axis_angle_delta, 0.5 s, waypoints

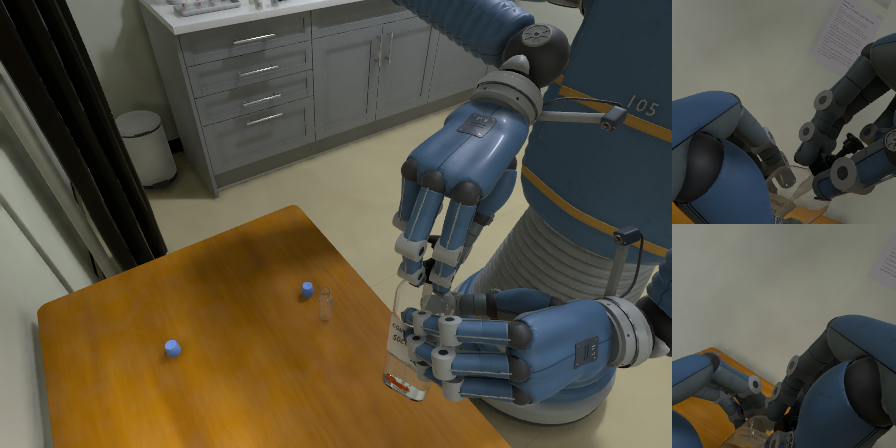R 728 64 276, 34 18 -92, 91 17 37, 18, tips 27 51 198, 42 89 199, 11 100 200, -19 69 90. L 750 82 211, 47 -81 -35, -86 -33 -40, 39, tips 27 -40 198, 37 -105 199, 7 -104 199, -22 -103 194. Camera 1026 271 679, -40 -61 -69, -84 55 0

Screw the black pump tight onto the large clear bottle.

right position: -0.1 0.0 -0.1; rotation: -0.39 -0.20 0.90 10.4; gripper: 3.5; thumb: 0.0 -1.0 0.0; index: 0.0 1.2 0.0; middle: 0.0 0.9 0.0; ring: 0.0 -0.2 0.4
left position: 0.0 0.2 0.0; rotation: -0.57 0.06 0.82 0.7; gripper: 2.4; thumb: 0.3 -2.3 -0.5; index: 0.0 1.3 -0.4; middle: 0.0 0.6 -0.2; ring: 0.0 0.4 -0.1
